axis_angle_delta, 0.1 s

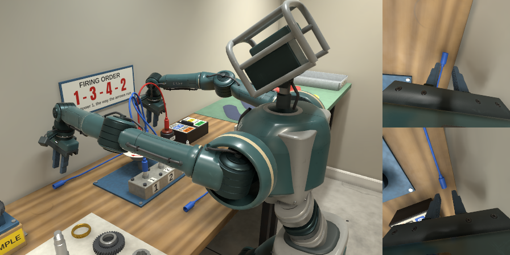R 690 -187 928, 23 -11 -97, 97 -3 24, 27. L 688 288 917, 22 14 -97, 98 2 22, 30. Base. Camera -248 801 1466, 54 -75 -39, -81 -59 -1

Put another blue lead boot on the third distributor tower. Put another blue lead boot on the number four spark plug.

right position: 0.7 1.4 -1.1; rotation: -0.93 0.22 0.31 3.5
left position: 0.2 0.0 -0.7; rotation: 0.91 -0.19 -0.36 1.2
base: 0.0 0.0 0.0
